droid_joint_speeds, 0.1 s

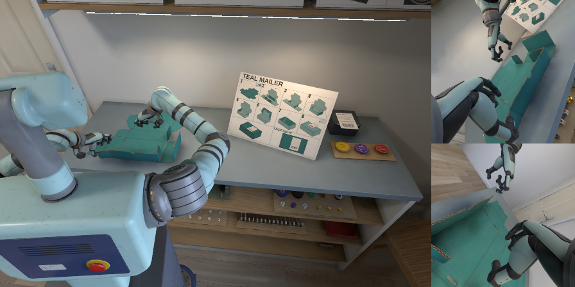R joints 61 32 -40 86 96 -84 -8, 547 -42 116, 17 -3 -99, 18 98 0, 30, tips 13 10 91, 13 69 91, 5 37 62. L joints 36 52 -36 129 61 -81 59, 442 126 101, 14 -10 -98, -84 52 -17, 30, tips 13 -10 91, 13 -69 92, 5 -37 62. Torso joints 279. Base. Camera -272 -305 820, 71 -3 -71, -5 -100 -1

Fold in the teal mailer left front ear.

[0.00, 0.00, 0.00, 0.00, 0.00, 0.00, 0.00, 0.55, 0.000, -0.050, 0.070, 0.010, 0.060, 0.070, 0.000, 0.020, 0.140, 0.00, 0.00, 0.00, 0.00, 0.00, 0.00, 0.00, 0.63, 0.000, 0.000, 0.000, 0.000, 0.000, 0.000, 0.000, 0.000, 0.000, 0.000, 0.000, 0.000, 0.00]
